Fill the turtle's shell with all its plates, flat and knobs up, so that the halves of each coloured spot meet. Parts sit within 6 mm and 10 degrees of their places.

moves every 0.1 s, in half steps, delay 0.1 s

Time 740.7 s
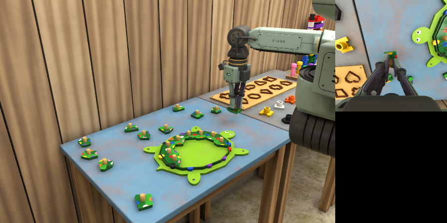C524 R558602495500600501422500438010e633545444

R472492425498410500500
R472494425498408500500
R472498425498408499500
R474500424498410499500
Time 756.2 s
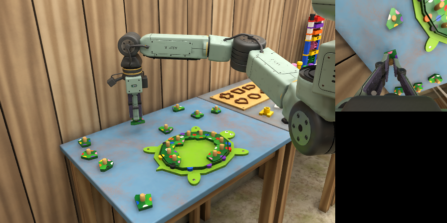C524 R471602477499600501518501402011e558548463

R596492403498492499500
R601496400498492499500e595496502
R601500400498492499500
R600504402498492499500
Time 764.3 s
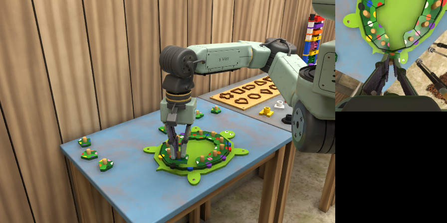C524 R506602418499600499598501480010e583553466

R518528524501474498500
R509526510500488500500
R503520503
R500510500
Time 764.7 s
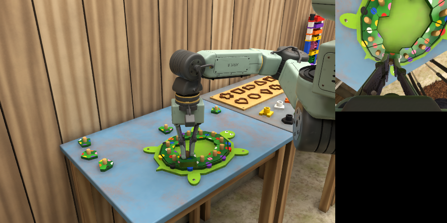C524 R511607424500600500600500502010e590559465

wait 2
R500500500
hold
R500502500
R500504500
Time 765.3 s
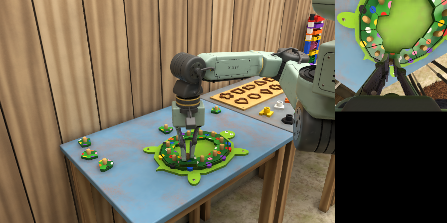C524 R511608424500600500600500502010e591559465

R500510500
R500516500
R500518498
R500516498
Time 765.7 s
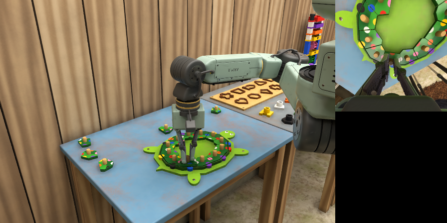C524 R511611424500600500600500502010e591560465

hold
R500504500
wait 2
R500502500500500500513
hold
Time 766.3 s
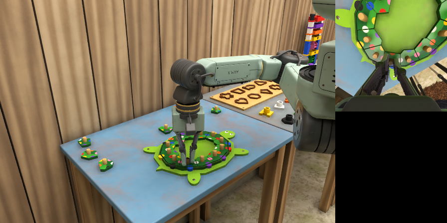C524 R511612424500600500600500502010e591561465

hold
hold
hold
hold
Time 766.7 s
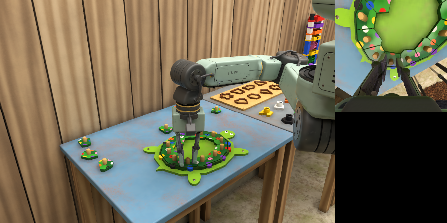C524 R511612424500600500600500502023e591561465

R500490500
R500474500
R492468502
R478474501
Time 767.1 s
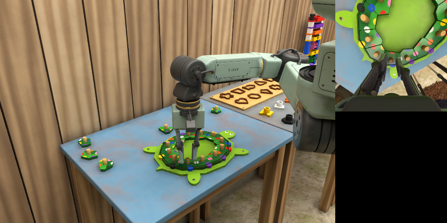C524 R511609424500600500600500502023e591560465

R453484503
R429490505500502500500
R405492506
R389494508500504500500
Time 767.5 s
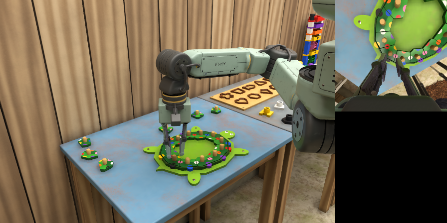C524 R500606425500600500600500501023e582557466

R381496508
R377500509
R377502509502502501500
R374504508502504501500
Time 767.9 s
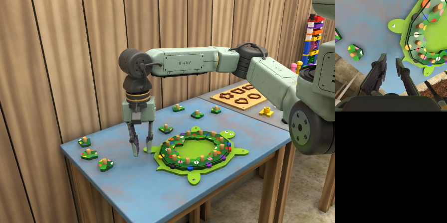C524 R475605427501600499600499500023e560555465

R388506506500504502500
R407508508
R436510507
R456510504
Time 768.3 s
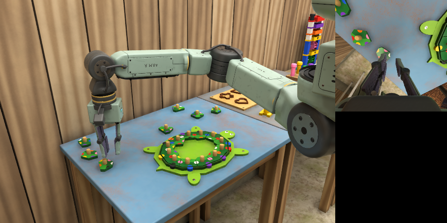C524 R454606429501600499600499498023e540554458

R478510501
R492510500
R498510500500502502500
hold
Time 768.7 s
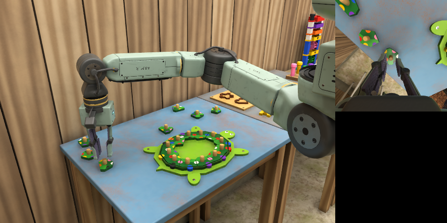C524 R450608429500600500600500498023e535555456

hold
hold
R500512500
R500526500
R500528502
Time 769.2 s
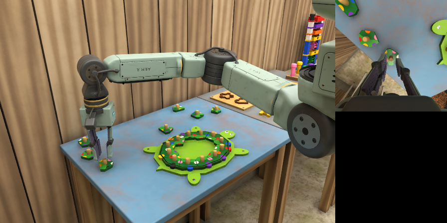C524 R449610429500600500600500497023e535556457

R500518502
R500510500
hold
hold
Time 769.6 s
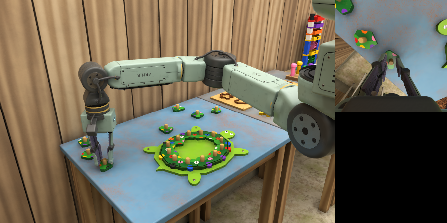C524 R450614429500600500600500497023e536558457

hold
R500500500500500500484
hold
hold
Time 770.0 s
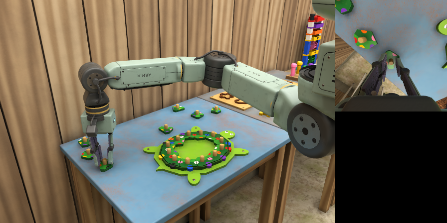C524 R449614429500600500600500497020e535558457

hold
hold
hold
R500496500500500500496
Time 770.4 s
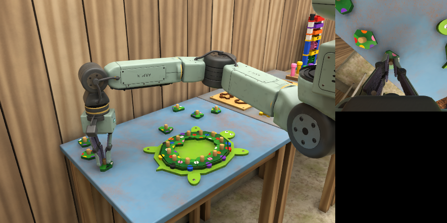C524 R449614429500600500600500497011e535558457

R500484500500500500504
R502470501500498500500
R517458502500492500500e509488504
R534452504500484500500
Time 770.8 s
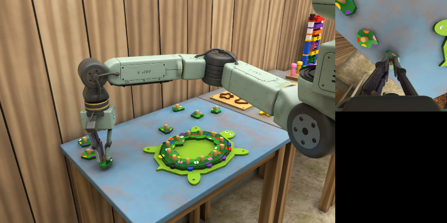C524 R450610429500600500600500498010e536556457

R559458504500470500500
R582468509500458498500
R605482510500448498500
R618492511500442498500
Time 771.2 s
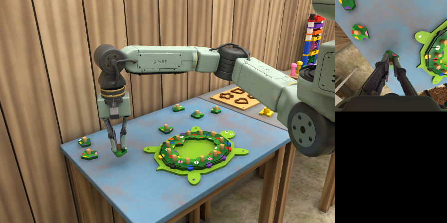C524 R463602430499600500598501521010e546554461

R626496513500436498500e617500525
R623500514500438498500e619486515
R622504512500438498500e621496508
R622506512500438498500e622512502
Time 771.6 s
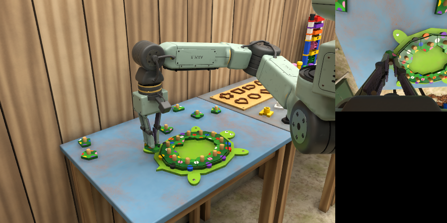C524 R489601433499600501579500561010e569553466

R605508510500446498500
R582510507500458498500e586502490
R552520504500472498500e559484488
R532528505500484498500e537492491
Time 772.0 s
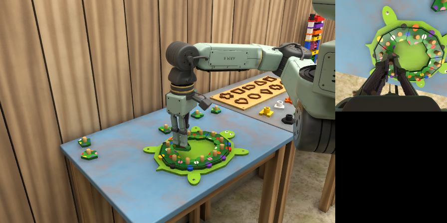C524 R509603434499600500553500585010e591556465

R515526503500492498500e518506498
R506520501e504506499
R500510500
hold
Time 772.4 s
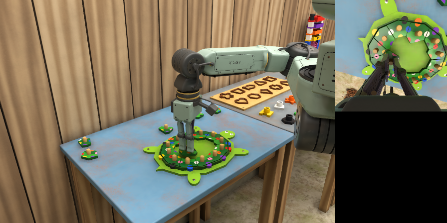C524 R512608435500600500549500587010e597555464

hold
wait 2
R500504500
R500510500
R500516500
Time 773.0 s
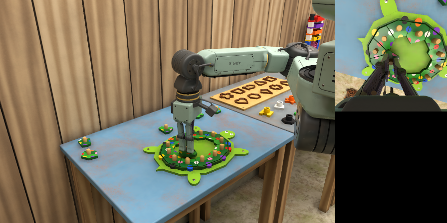C524 R512609435500600500549500587010e597555464

R500516500
R500516500
R500510500
hold
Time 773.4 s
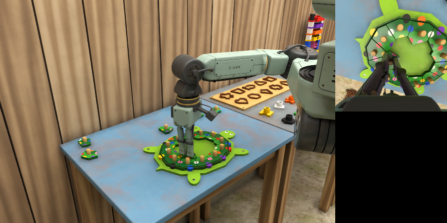C524 R512612435500600500549500587010e597557464

hold
R500502500500500500513
hold
hold
hold
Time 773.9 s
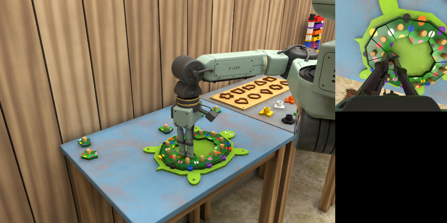C524 R512612435500600500549500587016e597557464

hold
hold
R500490500
R500474500
R490468502500502500500
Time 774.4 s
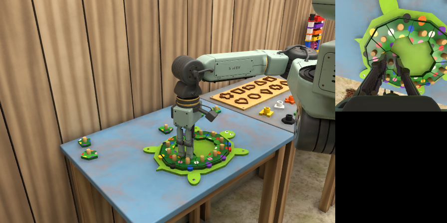C524 R512612434500600500549500587023e597557464

R476474502500504500500
R451484503500506500500
R426488508500510500500
R402492511500514500500
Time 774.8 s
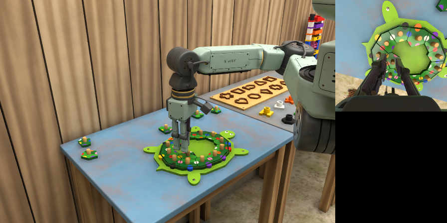C524 R506606435500600500551500586023e591554465

R382492512500518500500
R373494512500518502500
R371496512500518502500
R372498514500520502500
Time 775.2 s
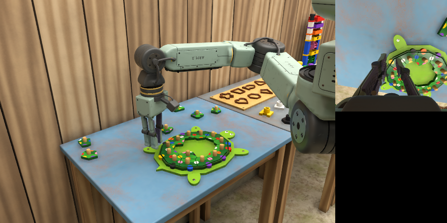C524 R484605438501600500560500580023e569551465

R372502514500520502500
R369504513500518502500
R369508513502518501500
R383510511503516503500
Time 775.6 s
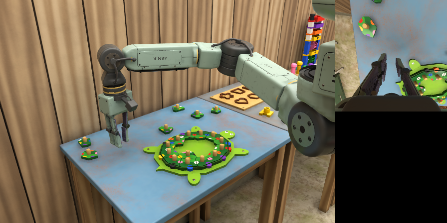C524 R457605440501600499571500571024e545551460

R406510510503514503500
R430508509501510504500
R454510507500508502500
R477512506
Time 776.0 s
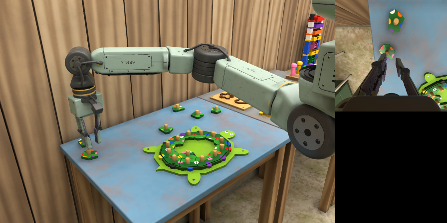C524 R437606442501600499577500563024e526552451

R490512502
R498508500
R500504500
hold
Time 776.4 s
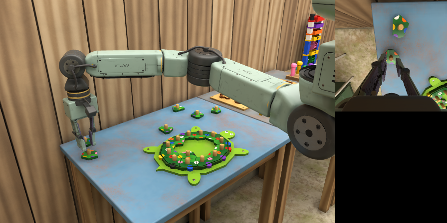C524 R434609443500600500578500562023e524553449

hold
R500514500
R500526502
R500528502
R500520502
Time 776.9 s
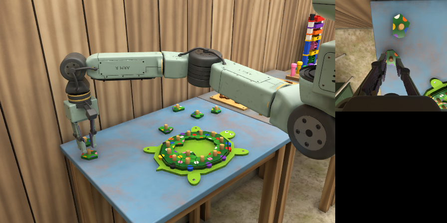C524 R434611443500600500578500562024e524554449

R500510500
hold
hold
hold
R500500500500500500484
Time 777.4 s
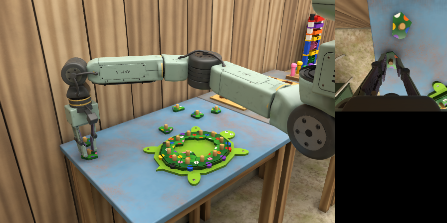C524 R434614443500600500578500562023e524556450

hold
hold
hold
hold
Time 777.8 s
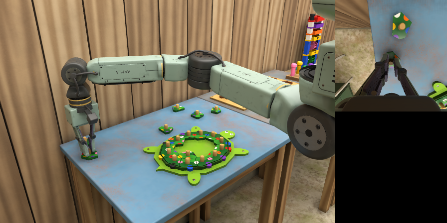C524 R434614443500600500578500562011e524556450

hold
R500492500500500500496
R500478500500500500504
R510462500500506500500
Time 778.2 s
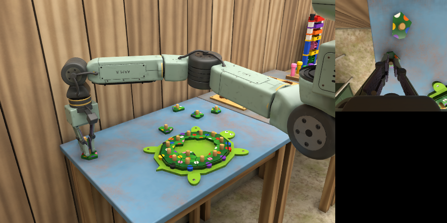C524 R434614443500600500578500562011e524556450

R527450500500516500500
R554450501500530500500
R585462504500548500500
R612478506500562498500
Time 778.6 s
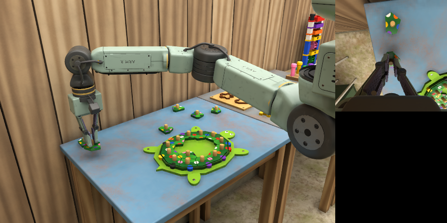C524 R439604443500600500585500553011e529550452

R635486505498576499500
R643492505498580499500
R649500505498584499500
R649502505498584499500
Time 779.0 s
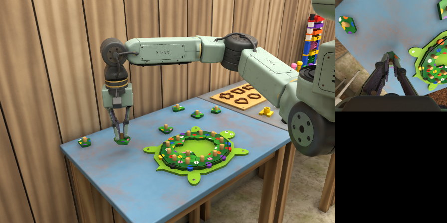C524 R465601444499600501600501506011e554546462

R649506503497584497500e644490509
R632508503497576497500
R608510503500562498500
R581516503500546498500
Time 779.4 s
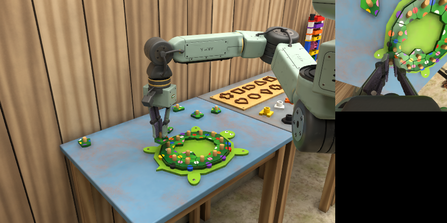C524 R494602445499600500587501451011e583543464

R552524502500530498500
R527528502498516499500
R510524500
R502516500500502500500
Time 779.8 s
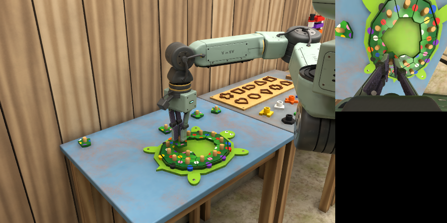C524 R507606445500600500572500431011e596543462

hold
hold
hold
R500500502
R499504502500502500500
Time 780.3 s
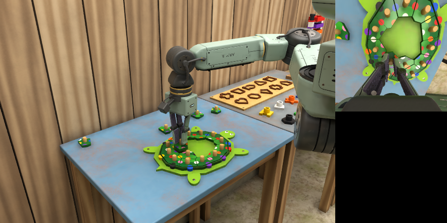C524 R507608445500600500572500430011e596544462

R499510502
R500516500
R500516500
R500516500
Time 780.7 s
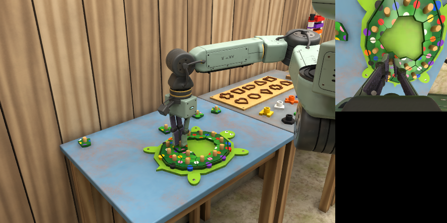C524 R507611445500600500571500430011e596545462

R500510500
hold
hold
R500502500500500500512
hold
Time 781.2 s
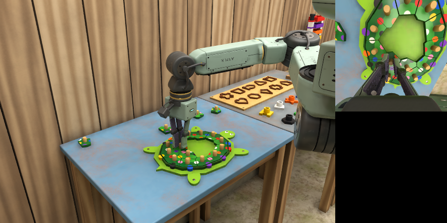C524 R507612445500600500571500430011e595546463

hold
hold
hold
hold
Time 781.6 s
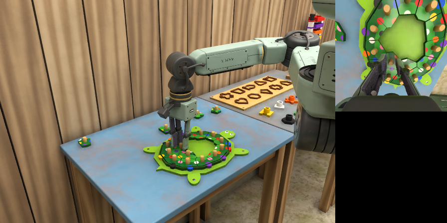C524 R507612445500600500571500430023e595546463

R500490500
R500474500
R504468509500504500500
R508474525500514500500
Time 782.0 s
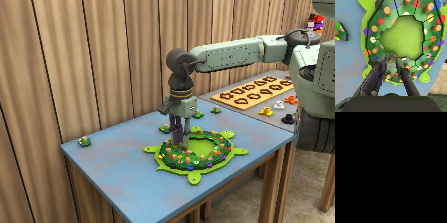C524 R507609445500600500571500430023e596545462

R514484550500530500500
R521490577500546500500
R529492602500560500500
R533492622500570500500
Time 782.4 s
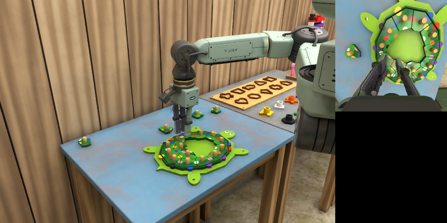C524 R510606458500600500551500414023e600543461

R535494629500574500500
R538498633500576500500
R538504635502578500500
R536506631502576500500
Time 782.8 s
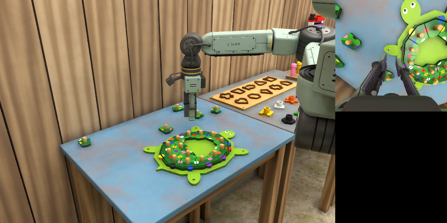C524 R518605484500600499501499400023e605542459

R533508620502570500500
R528508598502558500500
R519508571502542500500
R511510545502526500500
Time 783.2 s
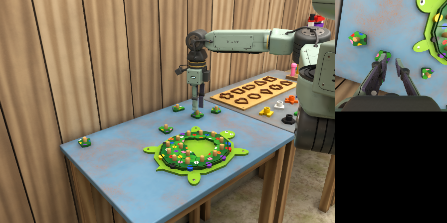C524 R525606507500600499456499410023e602543460

R504512524502514500500
R500512508
R500508502
R500504500
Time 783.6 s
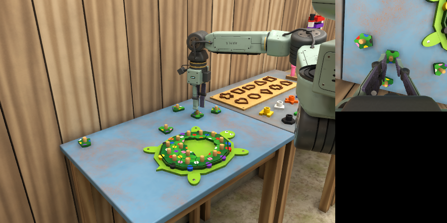C524 R526609512500600499447500415023e600545461

hold
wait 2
R498514500
R498526500
R498528500
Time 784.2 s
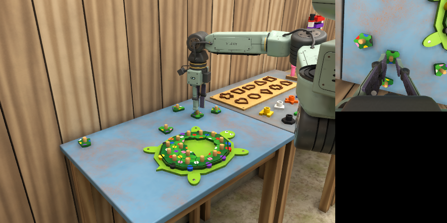C524 R526610512500600500448500415023e601545461

R500520500
hold
hold
R500500500
